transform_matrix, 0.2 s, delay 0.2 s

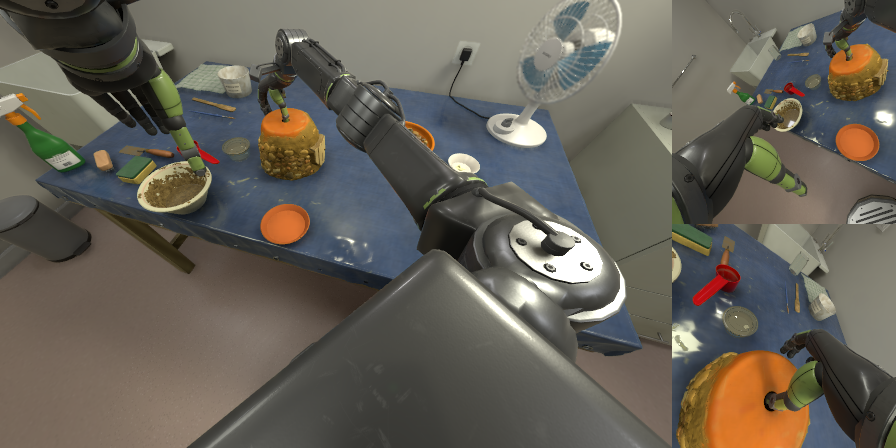R 736 -311 945, 0 -1 -100, 98 20 0, 69, tips 15 5 124, 23 88 125, 6 89 125, -10 41 66, -21 40 59. L 422 -43 1149, 0 0 -100, -100 0 0, 96, tips 15 12 123, 21 -106 124, 4 -106 125, -13 -107 122, -28 -104 102. Camera 81 -45 1347, 45 -34 -82, -60 -80 0
right matrix: -0.202 0.979 0.002 0.736 0.979 0.202 -0.006 -0.311 -0.006 0.000 -1.000 0.945; gripper: 0.069; thumb: 0.015 0.005 0.124; index: 0.023 0.088 0.125; middle: 0.006 0.089 0.125; ring: -0.010 0.041 0.066; little: -0.021 0.040 0.059
left matrix: 0.001 -1.000 -0.001 0.422 -1.000 -0.001 0.002 -0.043 -0.002 0.001 -1.000 1.149; gripper: 0.096; thumb: 0.015 0.012 0.123; index: 0.021 -0.106 0.124; middle: 0.004 -0.106 0.125; ring: -0.013 -0.107 0.122; little: -0.028 -0.104 0.102

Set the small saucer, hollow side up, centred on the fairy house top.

right matrix: -0.201 0.980 0.002 0.734 0.980 0.201 -0.006 -0.312 -0.006 0.001 -1.000 0.945; middle: 0.006 0.089 0.126; little: -0.021 0.039 0.059
left matrix: 0.000 -1.000 -0.002 0.422 -1.000 0.000 0.002 -0.043 -0.002 0.002 -1.000 1.149
